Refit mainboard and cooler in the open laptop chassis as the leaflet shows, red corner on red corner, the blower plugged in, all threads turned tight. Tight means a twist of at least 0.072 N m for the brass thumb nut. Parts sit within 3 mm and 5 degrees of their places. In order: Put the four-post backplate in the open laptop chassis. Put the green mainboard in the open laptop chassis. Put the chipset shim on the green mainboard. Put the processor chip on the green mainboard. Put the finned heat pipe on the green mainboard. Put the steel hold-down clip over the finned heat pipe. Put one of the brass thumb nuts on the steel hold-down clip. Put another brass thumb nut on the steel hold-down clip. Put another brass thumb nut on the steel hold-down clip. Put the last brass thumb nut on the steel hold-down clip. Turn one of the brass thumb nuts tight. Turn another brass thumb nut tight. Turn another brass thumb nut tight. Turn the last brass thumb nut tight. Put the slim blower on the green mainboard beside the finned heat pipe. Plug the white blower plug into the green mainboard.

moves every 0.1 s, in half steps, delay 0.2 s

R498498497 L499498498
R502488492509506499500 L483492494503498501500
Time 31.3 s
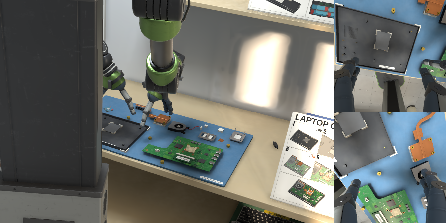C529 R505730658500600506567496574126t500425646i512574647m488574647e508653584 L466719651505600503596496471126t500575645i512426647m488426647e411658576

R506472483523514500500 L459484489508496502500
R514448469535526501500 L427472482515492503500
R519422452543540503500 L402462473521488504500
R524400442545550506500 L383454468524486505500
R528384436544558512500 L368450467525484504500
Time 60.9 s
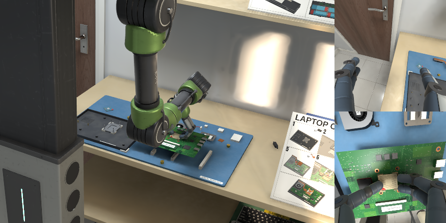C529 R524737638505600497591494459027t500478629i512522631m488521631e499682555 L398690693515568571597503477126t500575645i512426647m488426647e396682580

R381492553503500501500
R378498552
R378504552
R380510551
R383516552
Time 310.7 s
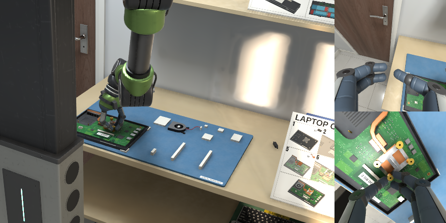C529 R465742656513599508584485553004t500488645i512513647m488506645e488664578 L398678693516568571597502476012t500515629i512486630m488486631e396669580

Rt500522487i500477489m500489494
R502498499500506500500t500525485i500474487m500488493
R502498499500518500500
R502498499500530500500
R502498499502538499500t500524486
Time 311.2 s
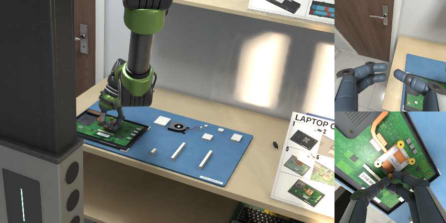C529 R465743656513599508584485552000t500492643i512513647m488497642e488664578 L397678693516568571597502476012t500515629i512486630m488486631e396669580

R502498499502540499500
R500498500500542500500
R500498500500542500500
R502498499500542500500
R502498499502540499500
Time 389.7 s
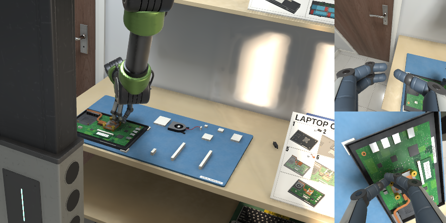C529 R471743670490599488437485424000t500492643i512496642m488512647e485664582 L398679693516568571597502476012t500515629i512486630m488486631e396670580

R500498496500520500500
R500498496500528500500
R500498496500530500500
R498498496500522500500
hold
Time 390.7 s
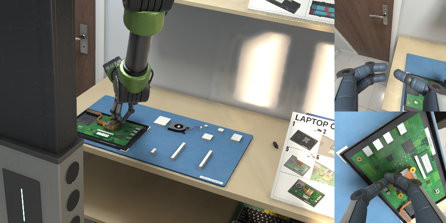C529 R471743670488599490424484437000t500492643i512496642m488512647e484663583 L398679693516568571597502476012t500515629i512486630m488486631e396670580

R498498496500506500500
R498498496500516500500
R498498496500524500500
R498498496500530500500
R498498496500526500500
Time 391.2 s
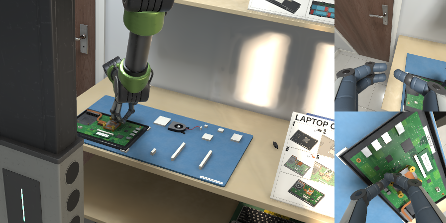C529 R471743670487599491421484441000t500492643i512496642m488512647e484663583 L398679693516568571597502476012t500515629i512486630m488486631e396670580

hold
R499498498500508500500
Rt500524486m500473486
hold
hold
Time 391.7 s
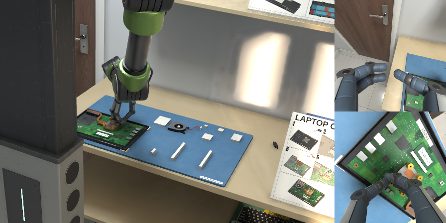C529 R471743670486599492414484452000t500492643i512496642m488512647e484662584 L398679693516568571597502476012t500515629i512486630m488486631e396670580

R499498498500506500500t500513494i500494497m500486494
R498498496502512499500t500501500i500499500m500499500
R498498496502516499500t500499500i500501500m500501500
R498498496500516500500t500498500i500503500m500503500
Rt500497499i500504499m500504499
R501496497t500494500i500512502m500506500
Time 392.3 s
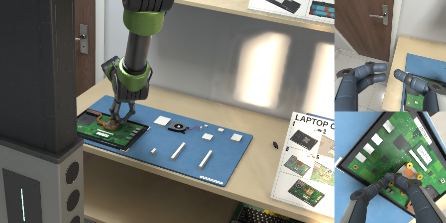C529 R471742669486599494411485457000t500490644i512497643m488514647e484662585 L398679693516568571597502476012t500515629i512486630m488486631e396670580

R501496497t500492501i500515503m500503500
R502494499500496500500t500493501i500514503m500501500
R502494499500478500500t500497501i500510502
R503494501500456500500
R503496501503438501500m500499500
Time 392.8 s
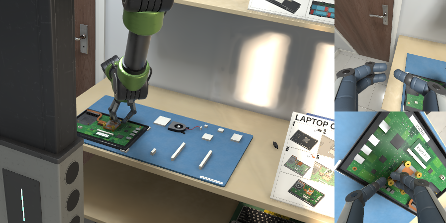C529 R470742669486599494409484461016t500482645i512511645m488518647e483662585 L398679693516568571597502476012t500515629i512486630m488486631e396670580

R503498501503432501500i500502501
R503498501503430501500
R503498501500430500500
R503502501500430500500
R502504504500434500500
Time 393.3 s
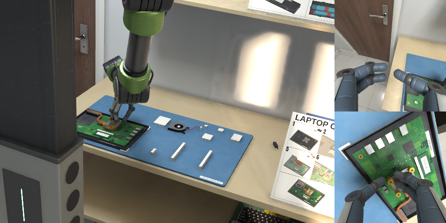C529 R471742670489599489432484428019t500481645i512517646m488518647e485663582 L398679693516568571597502476012t500515629i512486630m488486631e396670580

R501504502502452499500
hold
R501502497
R501500497
hold
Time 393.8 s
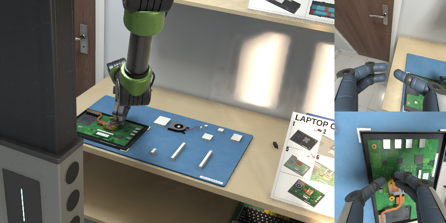C529 R471742671495599486466485407019t500481645i512517646m488517647e486664580 L398679693516568571597502476012t500515629i512486630m488486631e396670580

hold
R501498497498502501500t500504500i500496500m500495500
Ri500495500
R499498498t500504500m500494500
Rt500504500i500495500m500494500
Rt500504500i500495500m500499499
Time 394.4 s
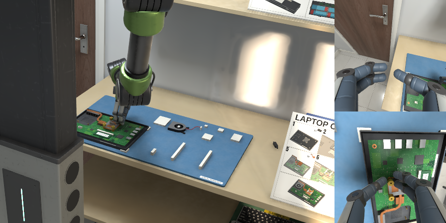C529 R471742671495599485466484407012t500484645i512514647m488514647e486664580 L398679693516568571597502476012t500515629i512486630m488486631e396670580

Rt500504500i500495500m500500499
Rt500499500i500495500
Rt500499500i500495500
Rt500506497i500496498m500494498
Rt500518492i500489494m500486495
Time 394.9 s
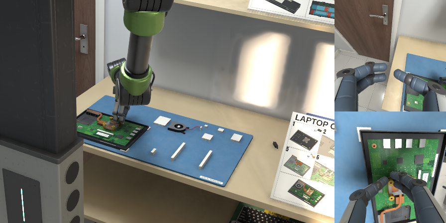C529 R471742671495599485466484407006t500487646i512507647m488513647e486664581 L398679693516568571597502476012t500515629i512486630m488486631e396670580

Rt500522489i500486492m500482493
Ri500489494m500483492
Rt500520489i500491495m500480490
R500498496t500522487i500490494m500477488
Rt500524485i500488493m500475487
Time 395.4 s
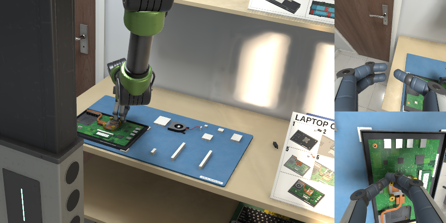C529 R471743671495599485466484407000t500492644i512498642m488512647e486664581 L398679693516569571597502476012t500515629i512486630m488486631e396670580

hold
R500498496500506500500
R500498496500514500500t500524486
R500498496500522500500m500474487
R499498494500526500500
R499498494500528500500
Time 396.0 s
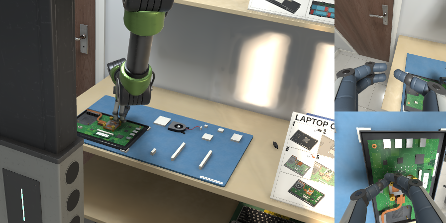C529 R471743671494599485463484408000t500492643i512497641m488512646e486664581 L398679693516568571597502476012t500515629i512486630m488486631e396670580

R499498494500528500500
R499498494500530500500
R499498494500530500500
R499498494500524500500
R498498496500516500500
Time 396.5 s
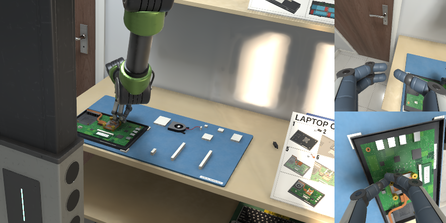C529 R471743671491599486447484417000t500492643i512497641m488513647e485664582 L398679693516568571597502476012t500515629i512486630m488486631e396670580

Rt500523487m500473486
hold
hold
R496498500500508500500
R496498500503518501500
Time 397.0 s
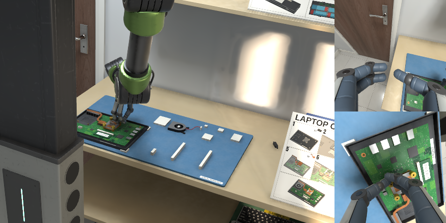C529 R472743670490599487437484424000t500494643i512497641m488512647e485663582 L398679693516568571597502476012t500515629i512486630m488486631e396670580

R496498500503526501500m500473485
R496498500502528499500
R496498500500528500500
R496498500500528500500
R496498500500530500500
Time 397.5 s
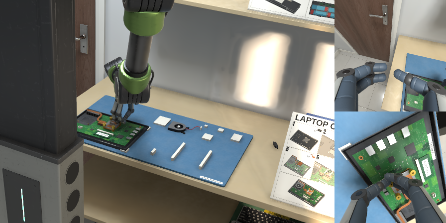C529 R471743669488599489429484432000t500494643i512497641m488512647e485663582 L398679693516568571597502476012t500515629i512486630m488486631e396670580

R494498501500528500500
R495498503502520499500
Rt500523485m500477488
Ri500487493m500479490
Rt500520487m500479490
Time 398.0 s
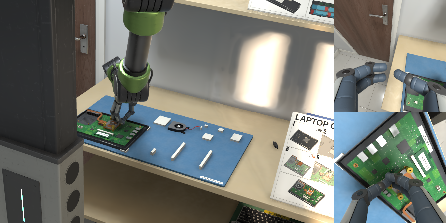C529 R471743668487599490417483446000t500497642i512498642m488509645e484663584 L398679693516568571597502476012t500515629i512486630m488486631e396670580

Rt500515491
hold
R501496506t500512492i500489494m500482491
R501496502t500499499i500500499m500492496
R503496496501502502500t500485505i500514504m500505501
R503496494t500480506i500518504m500509501
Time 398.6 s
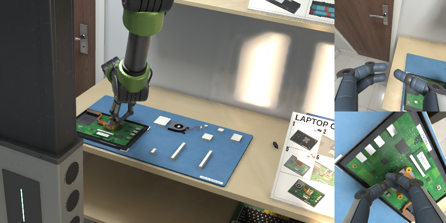C529 R470743668487599491416484447000t500502639i512499642m488508645e484663584 L398679693516568571597502476012t500515629i512486630m488486631e396670580

R505496493m500511502
R504496495t500482506m500507501
R503496496t500490503
R500492496t500497501
R500490496
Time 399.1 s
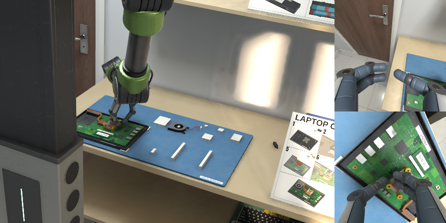C529 R471742668486599491416484448015t500484645i512516646m488516646e484663582 L398679693516569571597502476012t500515629i512486630m488486631e396671580

R500486496t500501499
hold
R501492497
hold
hold
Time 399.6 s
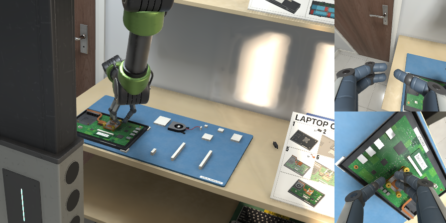C529 R471740667486599491416484448019t500481645i512517646m488518646e485664581 L398679693516568571597502476012t500515629i512486630m488486631e396670580

hold
hold
R499500503502482499500t500501500i500499500m500499500
R500500509502464499500t500505498i500496499m500496499
R500500513502442499500t500502500i500499500m500498500
R502500517502430499500t500506498i500495498m500495498
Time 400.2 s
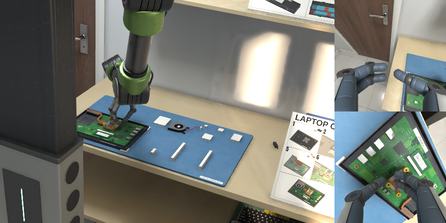C529 R471740667486599491417484446019t500481645i512517646m488518646e485664581 L398679693516568571597502476012t500515629i512486630m488486631e396670580

R501502515502434499500t500500501i500499500m500499500
R501504511502450499500t500498501i500501501m500501501
R500508504500470500500
R500510500i500502501
R500508500m500501500
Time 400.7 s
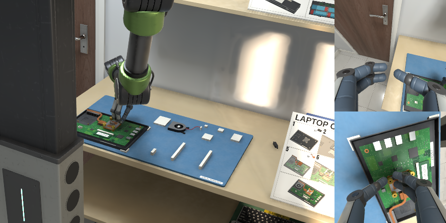C529 R471741671492599487447485417012t500485645i512514646m488514646e485664581 L398679693516568571597502476012t500515629i512486630m488486631e396670580

hold
hold
R501500497
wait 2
R502498495t500504500i500495500m500495500
hold
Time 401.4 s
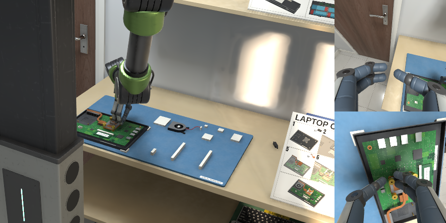C529 R471742671493599486452484414016t500483645i512516647m488516647e485663582 L398679693516568571597502476012t500515629i512486630m488486631e396670580

Rt500504500i500495500m500495500
Rt500504500i500495500m500499500
Rt500504500i500495500
Rt500502500i500495500
Ri500499500m500498500
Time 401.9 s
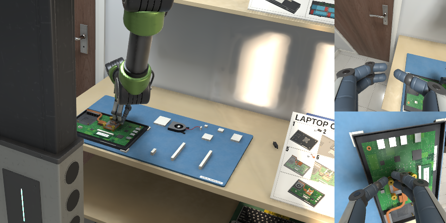C529 R471742671493599486452484414007t500487645i512510647m488513647e485664581 L398679693516568571597502476012t500515629i512486630m488486631e396670580

Rt500511495i500492496m500489496
Rt500522488i500485491m500480491
Rt500528482i500479488m500474487
Rt500526484i500485491
Rm500473486
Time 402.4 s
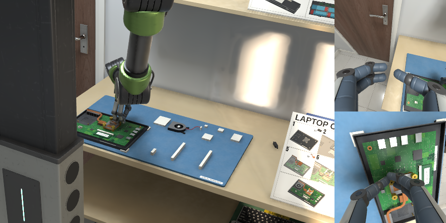C529 R471742671493599486452484414000t500491644i512499642m488513647e485664582 L398679693516568571597502476012t500515629i512486630m488486631e396670580

Ri500489494
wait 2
R500498496502516499500
R499498494502532499500
R499498494502544499500
R499498494500546500500
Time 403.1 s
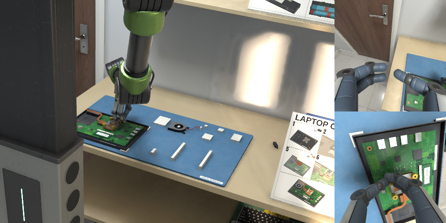C529 R471742671492599487449484416000t500492643i512496641m488513647e485664582 L398679693516568571597502476012t500515629i512486630m488486631e396670580

R501498493500534500500
hold
hold
hold
hold
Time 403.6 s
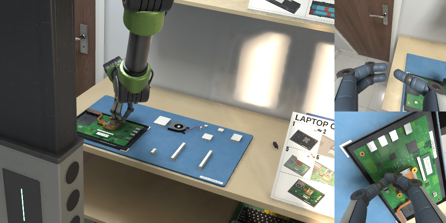C529 R471742671489599489430485430000t500492643i512496641m488511647e485663583 L398679693516568571597502476012t500515629i512486630m488486631e396670580

Rt500513494i500495497m500486494
Rt500499500i500499500m500499500
Rt500499500i500501500m500502500
R499498494t500498500i500503500m500503500
R500494496t500498499i500504500m500504500
R500492496t500495500i500512502m500506500
Rt500493501i500515504m500504500
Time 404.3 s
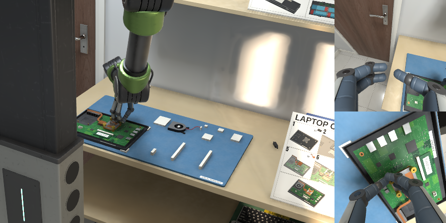C529 R471742670489599489430485430000t500489644i512498642m488513647e485663583 L398679693516568571597502476012t500515629i512486630m488486631e396670580

Ri500514503
Rt500497501i500510503
hold
R502498499i500503501
hold
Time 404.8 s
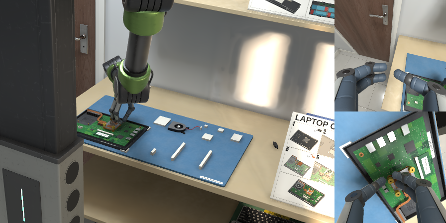C529 R471742670489599489430485430017t500482645i512514645m488518647e485663582 L398679693516568571597502476012t500515629i512486630m488486631e396670580

Ri500501500
R499496498501498502500m500499499
R496478500507488501500t500503499i500498500m500496499
R489460501512474501500t500502500i500499500m500498499
R477450508520442499500t500504499i500497499m500496499
R466448513521414496500t500509497i500493498m500493498
R457454518517396493500t500501500i500499500m500499500
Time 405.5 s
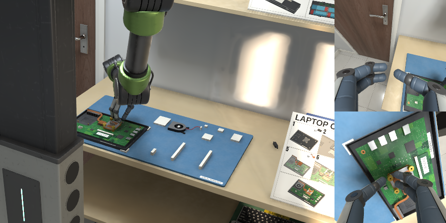C529 R470739671489599491434486426015t500483645i512516646m488516646e485664580 L398679693516568571597502476012t500515629i512486630m488486631e396670580

R457460520509394491500t500497501i500502501m500502501
R463478519503412492500t500495502
R474494516499436494500i500502501
R488502506498464496500
R496502500
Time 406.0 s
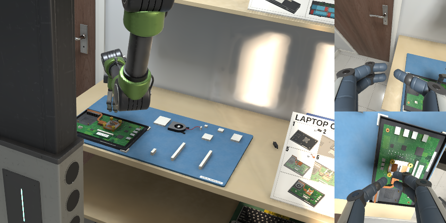C529 R462730674498600496494496400013t500484645i512515646m488514646e485666576 L398679693516568571597502476012t500515629i512486630m488486631e396670580

hold
R501498497500498500500
hold
hold
hold
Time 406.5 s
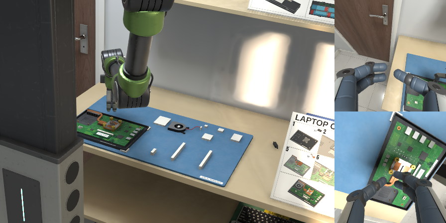C529 R460730676500600495510495401014t500484645i512515647m488515646e485665578 L398679693516568571597502476012t500515629i512486630m488486631e396670580

R501504497 L501504497
R501516497e500518500 L501516497e500518500
R501532497e500534500 L501532497e500534500
R501542497e500546500 L501540497e499546503
R501536497e500540500 L501534497e499540503
hold
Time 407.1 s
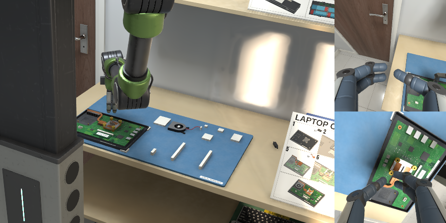C529 R460733676500600495511495401014t500484645i512515647m488515646e485667578 L398682693516568571597502476012t500515629i512486630m488486631e396673580

hold
hold
Ri500499500m500499500
R500506496t500502500i500498500
R502512495t500506498i500495498m500495498
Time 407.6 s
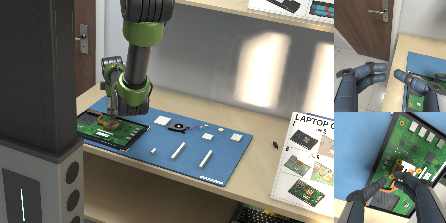C529 R460738676500600495511495401014t500484645i512515647m488515646e485672578 L398687693516568571597502476012t500515629i512486630m488486631e396678580

R502518495500502500500t500502499i500498499m500498499
R502518495t500506498i500495499m500495499
R500514496t500499501i500500501m500501501
Rt500503499i500498499m500498499
Rt500496502i500503501m500502501
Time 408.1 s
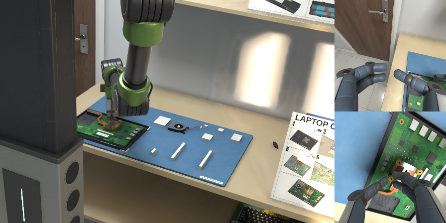C529 R460740675501600495510495401007t500488644i512512646m488512645e485672578 L398687693516568571597502476012t500515629i512486630m488486631e396678580

Rt500496502m500502501
hold
hold
R502498499502504499500t500506500i500495500m500496500
R502496499502506499500i500495500
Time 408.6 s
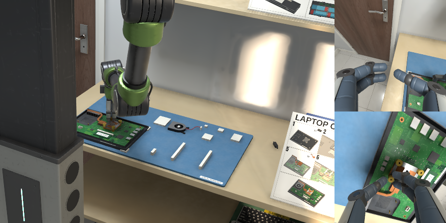C529 R460741675500600495510495401011t500485646i512513647m488513646e485672578 L398687693516568571597502476012t500515629i512486630m488486631e396678580

R502496499500510500500t500507499i500495500m500495500
R502498499500518500500t500501499i500495500m500495500
R503498496500550500500i500494500m500495500
R504498495500588500500t500503499i500498499m500499499
R504498495500618500500t500507498i500497498m500497498
